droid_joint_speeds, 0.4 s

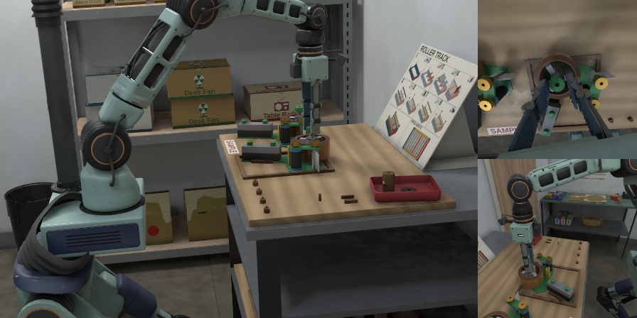R joints -8 33 23 75 -13 74 -159, 547 217 118, 0 0 -100, 18 -98 0, 35. Torso joints 219. Base. Camera 160 -1558 614, 10 95 -31, 99 -12 -5

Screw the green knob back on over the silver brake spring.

[0.00, 0.00, 0.00, 0.00, 0.00, 0.00, 0.01, 0.87, 0.000, 0.000, 0.000, 0.000]
